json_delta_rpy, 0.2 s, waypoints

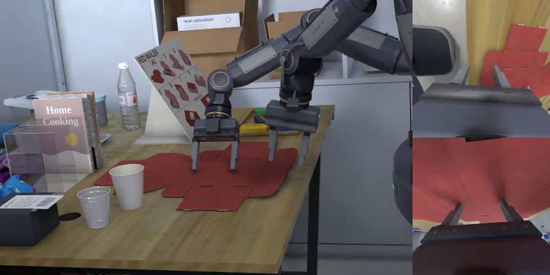R 616 5 768, 1 58 -81, -100 1 0, 90. L 404 162 837, 20 -1 -98, 98 -1 20, 55. Base. Camera 160 1603 1296, 27 -93 -26, -96 -25 -10

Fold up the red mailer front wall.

{"right": {"position": {"x": -3.6, "y": 1.2, "z": -10.0}, "rotation": {"roll": -0.5, "pitch": 0.2, "yaw": 0.1}, "grip": 0.82}, "left": {"position": {"x": 9.2, "y": -19.2, "z": 24.5}, "rotation": {"roll": 0.1, "pitch": 1.5, "yaw": 0.0}, "grip": 0.87}, "base": {"forward": -0.1, "left": 0.0, "turn_left": 0.0}}
